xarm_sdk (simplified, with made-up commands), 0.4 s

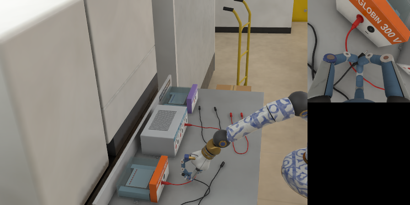R 637 299 50, 61 8 -79, 19 -98 4, 5, tips 0 -11 133, 5 4 127, -11 10 133. Base. Camera 325 1571 1109, 28 -84 -47, -96 -28 -7
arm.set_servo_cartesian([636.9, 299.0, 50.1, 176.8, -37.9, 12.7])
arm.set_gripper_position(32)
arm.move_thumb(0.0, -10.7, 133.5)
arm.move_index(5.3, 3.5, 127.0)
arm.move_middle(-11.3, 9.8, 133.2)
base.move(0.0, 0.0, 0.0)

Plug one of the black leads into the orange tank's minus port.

arm.set_servo_cartesian([677.4, 317.9, 43.9, 178.8, -39.9, 20.7])
arm.set_gripper_position(0)
arm.move_thumb(0.0, -4.2, 128.9)
arm.move_index(5.1, 3.2, 127.6)
arm.move_middle(-3.7, 1.4, 126.7)
base.move(0.0, 0.1, 0.0)
